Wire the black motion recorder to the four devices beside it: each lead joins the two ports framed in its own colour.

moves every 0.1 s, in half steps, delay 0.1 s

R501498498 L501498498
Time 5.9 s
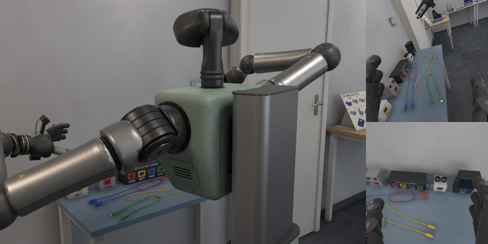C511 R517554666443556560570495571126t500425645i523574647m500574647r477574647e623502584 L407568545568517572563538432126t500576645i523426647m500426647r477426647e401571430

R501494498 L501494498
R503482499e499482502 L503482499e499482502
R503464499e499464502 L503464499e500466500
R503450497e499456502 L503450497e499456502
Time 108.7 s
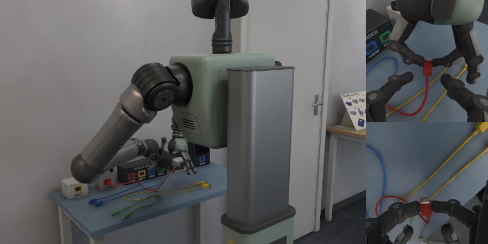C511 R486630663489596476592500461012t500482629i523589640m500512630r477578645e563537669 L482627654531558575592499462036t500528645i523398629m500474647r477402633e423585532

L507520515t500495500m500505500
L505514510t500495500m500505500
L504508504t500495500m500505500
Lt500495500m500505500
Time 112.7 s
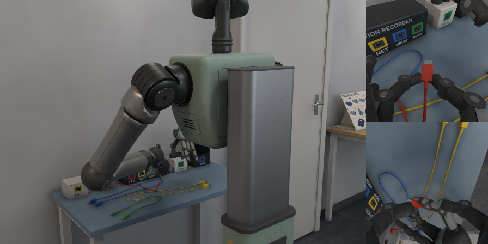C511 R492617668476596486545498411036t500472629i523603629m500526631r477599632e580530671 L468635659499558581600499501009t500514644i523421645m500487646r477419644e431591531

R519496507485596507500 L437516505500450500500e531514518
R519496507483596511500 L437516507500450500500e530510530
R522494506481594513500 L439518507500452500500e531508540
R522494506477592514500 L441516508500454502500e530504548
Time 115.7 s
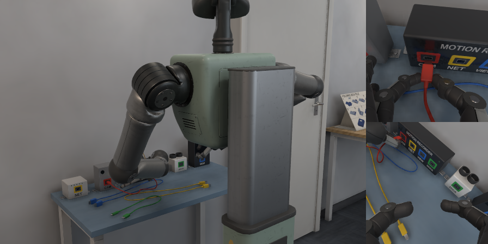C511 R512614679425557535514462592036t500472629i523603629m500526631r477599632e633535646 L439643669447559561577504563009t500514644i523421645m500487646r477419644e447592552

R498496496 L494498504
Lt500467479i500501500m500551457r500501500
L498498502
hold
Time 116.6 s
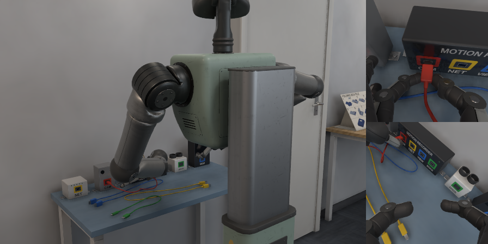C511 R512613679425557535514462592036t500472629i523603629m500526631r477599632e633535646 L438644670447559561577504564009t500514643i523423645m500487646r477422645e447591552

L493498508
L491496509
L491496511
L491496511m500551456e497492512
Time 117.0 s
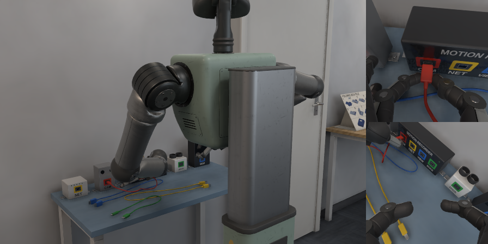C511 R512613679425557535514462592036t500472629i523603629m500526631r477599632e633535646 L438644671447559561577504564009t500514643i523423645m500487646r477422645e448591553

L491496509502500500500m500551455
L489494511t500466479m500551456
L489494513m500551455
Lt500465477m500551457
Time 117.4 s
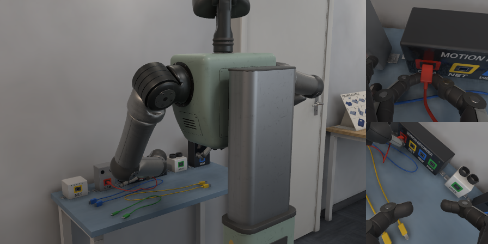C511 R512613679425557535514462592036t500472629i523603629m500526631r477599632e632535646 L437644672447559560577504564009t500513643i523423645m500486646r477422645e447591554

hold
hold
L493494508
L496494502
L498496500
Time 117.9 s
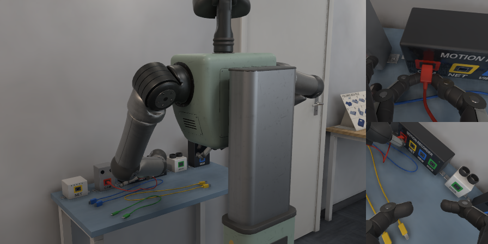C511 R512613679425557535514462592036t500472629i523603629m500526631r477599632e632535646 L437644671447559560577504564009t500513643i523423645m500486646r477422645e447591554

L500496496
L502496496
L502496496
hold
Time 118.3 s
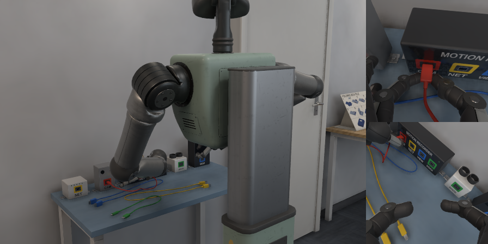C511 R512613679425557535514462592036t500472629i523603629m500526631r477599632e633534646 L438644671447559561577504564009t500513643i523423645m500486646r477422645e447591553

L502496496
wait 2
Lt500481491m500532483
L500498498t500500499m500501500
Lt500501500m500500501
L500496498m500500499
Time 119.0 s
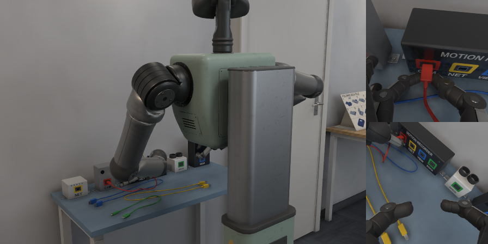C511 R512613679425557535514462592036t500472629i523603629m500526631r477599632e633534646 L438644671447559561577504564012t500515644i523423645m500485647r477422645e447591553

L505490492t500500499m500501499
L509480485t500501500m500501499
L516464469t500505500i500498499m500497499r500498499
L520450453500504502500t500511501i500488494m500492499r500488494e460494477
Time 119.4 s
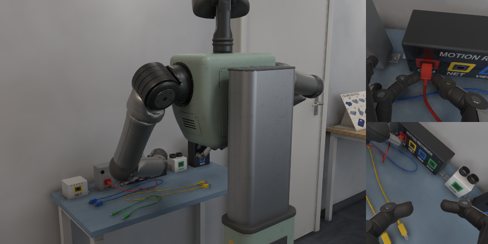C511 R512614679425557535514462592036t500472629i523603629m500526631r477599632e633534646 L439641669447559561577504564015t500516643i523423645m500483647r477422645e445591551

L501452434498514506500t500511501i500486492m500490500r500486492e436490449
L476458418495524510500t500508501i500483490m500493500r500486492e420488418
L459466407495530512500i500485490r500487491e416484389
L449470404497532514500i500489492m500499500r500490492e421476374
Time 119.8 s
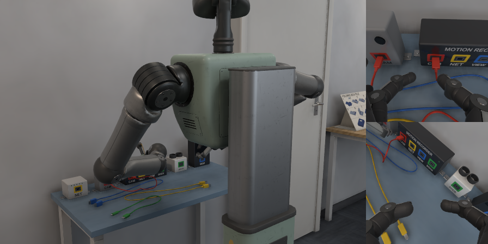C511 R512613679425557535514462592036t500472629i523603629m500526631r477599632e633535646 L438631655452558566584509553033t500526644i523407636m500475646r477408637e428588534

L447472404497534516500i500494495r500492493e428464368
L447470404495536516500r500495496e430446368
L449470406495534514500i500497497e435428375
L447470404495536514500r500498499e439408381
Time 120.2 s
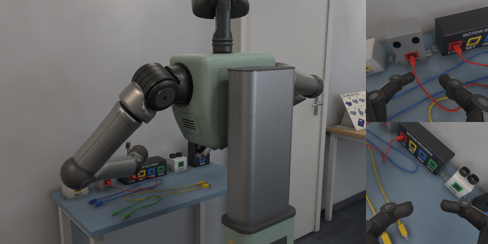C511 R512613679425557535514462592036t500472629i523603629m500526631r477599632e633534646 L427625634464556575593520530035t500527645i523400632m500474646r477398630e413577506

L451474404495536514500e446396392
L451472404495534514500
L449472406495534514500
L451474410495534514500
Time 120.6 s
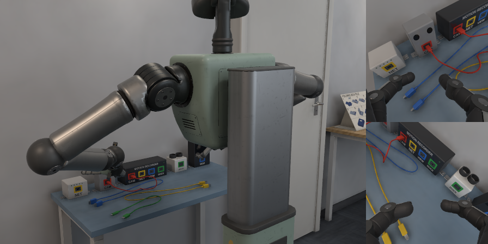C511 R512613679425557535514462592036t500472629i523603629m500526631r477599632e633535646 L417619614478556580595531504035t500527645i523400631m500474646r477397629e404553484

L461480431495526510500
L475486454498516506500
L488492479500508504500
hold
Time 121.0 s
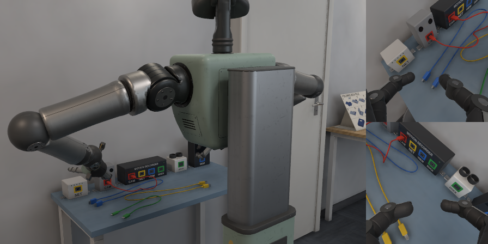C511 R512613679426557535514462592036t500472629i523603629m500526631r477599632e633535646 L410615601488557581592537487035t500527645i523400631m500474646r477397629e403540475

hold
hold
Lt500501500
Lt500508503m500493503
Lt500523505m500477504
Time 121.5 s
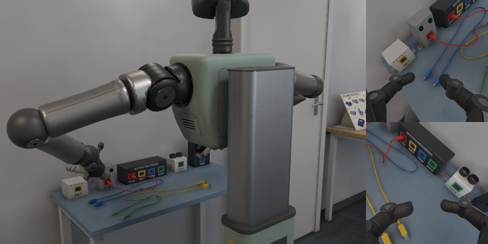C511 R512613679426557535514462592036t500472629i523603629m500526631r477599632e633535646 L409615601488557581592537487042t500530646i523400631m500471648r477397629e403540475

Lt500538503m500462502
Lt500538499m500460498
Lt500531496m500472496
hold
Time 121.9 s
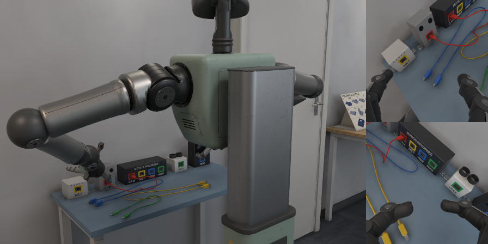C511 R512613679426557535514462592036t500472629i523603629m500526631r477599632e633535646 L409615601488557581592537487118t500566648i523400631m500431648r477397629e403540475

Lt500509497
hold
hold
Rt500495506m500506505
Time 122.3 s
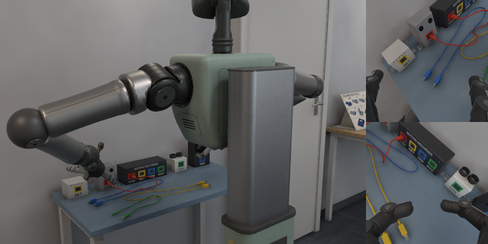C511 R512613679426557535514462592036t500472629i523603629m500526631r477599632e633535646 L409615601488557581592537487126t500574646i523400631m500426647r477397629e403540475

Rt500480515m500520514
Rt500468517m500537516
Rt500460511m500540510
Rt500469503m500529502
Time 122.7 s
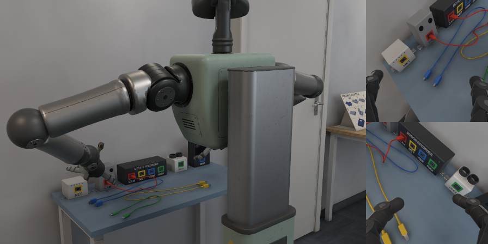C511 R512613679426557535514462592099t500444647i523603629m500560648r477599632e633535646 L409615601488557581592537487126t500575645i523400631m500426647r477397629e403540475

Rt500480498
hold
hold
R493500489498496500500t500501499m500498500r500503497 L504500496498506506500t500499500i500497498m500501500
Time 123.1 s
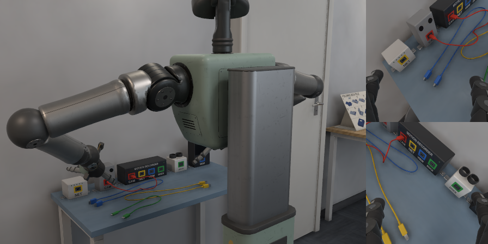C511 R512613679426557535514462592126t500425645i523603629m500574646r477599632e633535646 L409615601488557581592537487126t500575645i523400631m500426647r477397629e403540475

R484500479496492500500t500505500m500494500 L506504494493512516500t500495500m500505500
R471500464492488499500t500508500m500491500 L511508493488522527500t500492500m500508500
R460500451490484499500t500510500m500490500e477514516 L517512491485530535500t500490499m500510499
R456502445490482499500t500511500m500490500 L517514489483534539500t500490499m500510499
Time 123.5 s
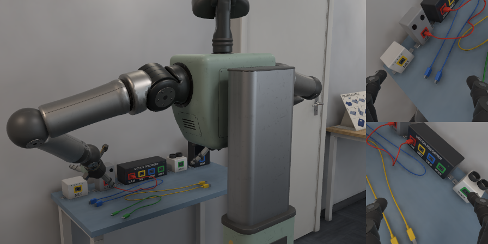C511 R506614671423559525506467594114t500433645i523603629m500565647r477598633e630537648 L412617600490561578580551470115t500567646i523398629m500435647r477397629e403540475

R454500446490480499500t500509500m500489500 L517514489483536539500t500492499m500510499
R454502444488480497500t500507500m500489500 L519514489483540539500t500493500m500511500
R456500445488480497500t500506500m500489500r500504496 L519514489483540539500t500494500m500511500
R456502445490480499500t500506500m500489500 L519514489485540539500t500493500m500511500
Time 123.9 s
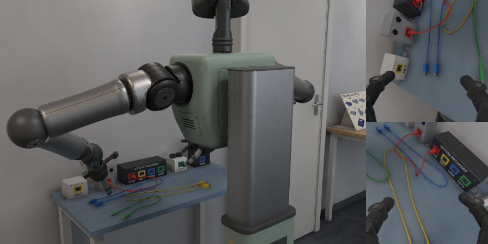C511 R496614660422561509491475596092t500442646i523603629m500552647r477598633e623542652 L415620597493569572550565443093t500559645i523398629m500448646r477397629e402540477

R454502444490480499500t500507499m500488500 L519514489485542537500t500493500m500511496
R454500444490482499500t500508499m500488500 L519514489485542535500t500492499m500512491
R454500446490482499500t500508500m500488500e452522522 L517514489485542535500t500492500m500512488
R454502444488480499500t500508500m500488500 L519514489485544535500t500491498m500511488
